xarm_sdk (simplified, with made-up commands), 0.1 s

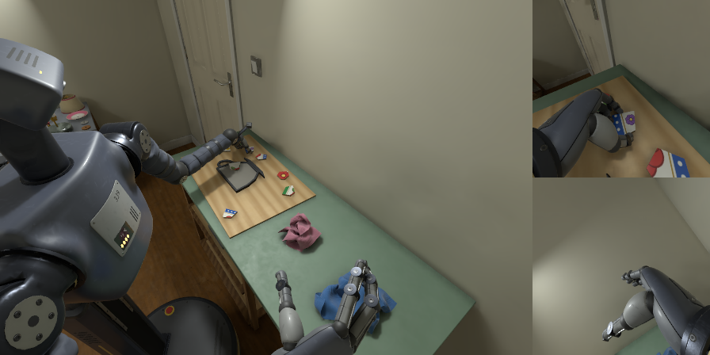R 498 -192 1255, 23 97 -4, 89 -19 41, 96, tips 15 -12 123, 21 106 124, 4 106 125, -13 107 122, -28 104 102. L 365 787 814, 47 14 -87, 29 -96 0, 26, tips 16 -18 124, 15 -76 126, 6 -44 68, -10 -41 61, -22 -40 55. Camera 425 -370 1594, 2 76 -65, 100 -5 -3
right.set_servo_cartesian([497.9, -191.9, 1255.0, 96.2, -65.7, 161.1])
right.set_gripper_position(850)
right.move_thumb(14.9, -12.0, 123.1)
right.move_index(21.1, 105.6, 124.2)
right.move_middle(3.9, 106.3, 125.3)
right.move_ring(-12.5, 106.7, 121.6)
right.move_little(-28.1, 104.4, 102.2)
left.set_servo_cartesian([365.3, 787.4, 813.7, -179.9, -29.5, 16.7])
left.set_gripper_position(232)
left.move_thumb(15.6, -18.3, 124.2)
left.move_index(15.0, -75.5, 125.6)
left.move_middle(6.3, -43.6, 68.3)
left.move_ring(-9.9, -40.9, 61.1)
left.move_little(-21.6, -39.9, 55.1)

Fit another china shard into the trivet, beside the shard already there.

right.set_servo_cartesian([498.1, -191.4, 1255.1, 96.3, -65.7, 161.0])
left.set_servo_cartesian([365.4, 787.5, 814.9, -180.0, -29.4, 16.8])
left.set_gripper_position(100)
left.move_thumb(15.0, -23.3, 123.3)
left.move_index(15.2, -70.4, 124.6)
left.move_middle(6.3, -43.5, 68.6)
left.move_ring(-9.9, -40.7, 61.0)
left.move_little(-21.3, -40.1, 55.0)
